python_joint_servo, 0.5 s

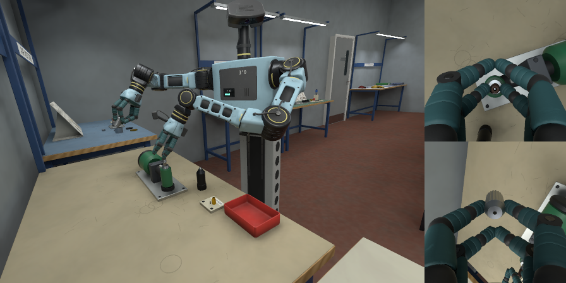R joints 89 75 -81 121 64 -78 -132, 524 -315 271, 56 -10 -82, -83 -5 -56, 17, tips 18 -17 131, 19 16 131, -19 5 127, -19 -6 127. L joints 52 8 -62 96 -147 81 -57, 515 -92 164, 46 -34 -82, -59 -81 0, 0, tips 19 7 131, 19 -8 131, -19 -14 131, -19 14 131. Torso joints 726. Base. Camera 948 521 399, -74 -62 -27, -63 78 -6
right.servo_j([1.553, 1.303, -1.422, 2.120, 1.120, -1.353, -2.308])
right.gripper.move(0.017)
right.move_thumb(0.018, -0.017, 0.131)
right.move_index(0.019, 0.016, 0.131)
right.move_middle(-0.019, 0.005, 0.127)
right.move_ring(-0.019, -0.006, 0.127)
left.servo_j([0.908, 0.147, -1.088, 1.679, -2.573, 1.418, -0.999])
left.gripper.move(0.000)
left.move_thumb(0.019, 0.007, 0.131)
left.move_index(0.019, -0.008, 0.131)
left.move_middle(-0.019, -0.014, 0.131)
left.move_ring(-0.019, 0.014, 0.131)
torso.move(0.726)
base.move(0.000, 0.000, 0.000)

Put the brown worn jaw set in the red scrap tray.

right.servo_j([1.553, 1.303, -1.422, 2.122, 1.118, -1.353, -2.307])
right.gripper.move(0.002)
right.move_thumb(0.018, -0.003, 0.125)
right.move_index(0.020, -0.009, 0.118)
right.move_middle(-0.019, -0.006, 0.121)
right.move_ring(-0.019, 0.006, 0.122)
left.servo_j([0.909, 0.136, -1.060, 1.689, -2.572, 1.450, -1.012])
left.move_thumb(0.019, 0.003, 0.129)
left.move_index(0.019, -0.003, 0.129)
left.move_middle(-0.019, -0.007, 0.129)
left.move_ring(-0.019, 0.007, 0.129)
